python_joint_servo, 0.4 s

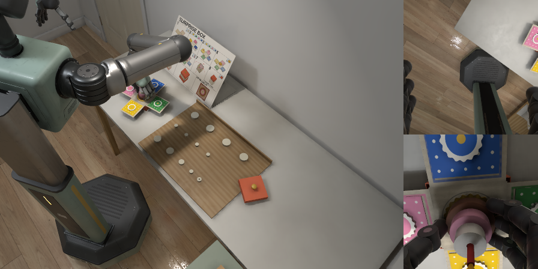R joints 84 36 -110 107 -68 -11 -96, 458 -171 60, 0 0 -100, -26 -96 0, 52, tips 0 -35 145, 23 26 146, 0 34 147, -23 26 146. L joints 131 39 -107 118 -84 32 -105, 449 183 396, 0 0 -100, 0 -100 0, 126, tips 0 76 145, 23 -74 147, 0 -74 147, -23 -74 147. Torso joints 804. Base. Camera -494 -779 1252, 55 17 -82, 31 -95 1
right.servo_j([1.470, 0.633, -1.926, 1.864, -1.188, -0.200, -1.669])
right.gripper.move(0.052)
right.move_thumb(0.000, -0.035, 0.145)
right.move_index(0.023, 0.026, 0.146)
right.move_middle(0.000, 0.034, 0.147)
right.move_ring(-0.023, 0.026, 0.146)
left.servo_j([2.295, 0.682, -1.876, 2.052, -1.470, 0.565, -1.829])
left.gripper.move(0.126)
left.move_thumb(0.000, 0.076, 0.145)
left.move_index(0.023, -0.074, 0.147)
left.move_middle(0.000, -0.074, 0.147)
left.move_ring(-0.023, -0.074, 0.147)
torso.move(0.804)
base.move(0.000, 0.000, 0.000)

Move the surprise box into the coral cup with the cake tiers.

right.servo_j([1.468, 0.623, -1.927, 1.854, -1.192, -0.203, -1.659])
right.gripper.move(0.053)
right.move_thumb(0.000, -0.037, 0.145)
right.move_index(0.023, 0.027, 0.146)
right.move_middle(0.000, 0.035, 0.147)
right.move_ring(-0.023, 0.027, 0.146)
left.servo_j([2.294, 0.682, -1.876, 2.051, -1.470, 0.565, -1.830])
